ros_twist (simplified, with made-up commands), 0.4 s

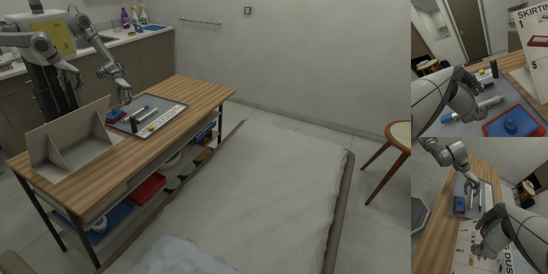R 579 -250 1124, -11 -24 -97, 41 87 -26, 36, tips 14 25 134, 25 76 136, 6 77 136, -11 78 131. L 597 33 927, 12 -34 -93, -99 -6 -11, 38, tips 14 -24 134, 25 -78 136, 6 -77 135, -11 -44 71. Base. Camera 1726 -875 1630, -41 70 -58, 86 51 0

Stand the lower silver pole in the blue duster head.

right_twist: {linear: {x: 0.000, y: 0.000, z: 0.000}, angular: {x: 0.00, y: 0.00, z: 0.00}}
right_gripper: {position: 0.036}
right_thumb: {thumb_x: 0.000, thumb_y: 0.000, thumb_z: 0.000}
right_index: {index_x: 0.000, index_y: 0.000, index_z: 0.000}
right_middle: {middle_x: 0.000, middle_y: 0.000, middle_z: 0.000}
right_ring: {ring_x: 0.000, ring_y: 0.000, ring_z: 0.000}
left_twist: {linear: {x: 0.078, y: 0.046, z: -0.035}, angular: {x: 0.65, y: 0.22, z: -0.05}}
left_gripper: {position: 0.038}
left_thumb: {thumb_x: 0.000, thumb_y: 0.000, thumb_z: 0.000}
left_index: {index_x: 0.000, index_y: 0.000, index_z: 0.000}
left_middle: {middle_x: 0.000, middle_y: 0.000, middle_z: 0.000}
left_ring: {ring_x: 0.000, ring_y: 0.000, ring_z: 0.000}
cmd_vel: {linear: {x: 0.000, y: 0.000}, angular: {z: 0.000}}
